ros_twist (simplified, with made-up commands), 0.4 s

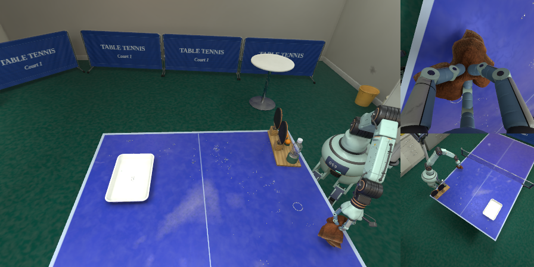R 550 234 136, 28 5 -96, 79 -58 20, 8, tips 0 -13 145, 9 4 143, -10 7 144. Base. Camera 1454 220 1178, -48 -59 -65, -79 61 3

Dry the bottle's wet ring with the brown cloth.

twist: {linear: {x: -0.029, y: -0.218, z: 0.034}, angular: {x: -0.23, y: -0.01, z: -0.18}}
gripper: {position: 0.014}
thumb: {thumb_x: 0.000, thumb_y: 0.000, thumb_z: 0.000}
index: {index_x: 0.000, index_y: 0.000, index_z: 0.000}
middle: {middle_x: 0.000, middle_y: 0.000, middle_z: 0.000}
cmd_vel: {linear: {x: 0.000, y: 0.000}, angular: {z: 0.000}}
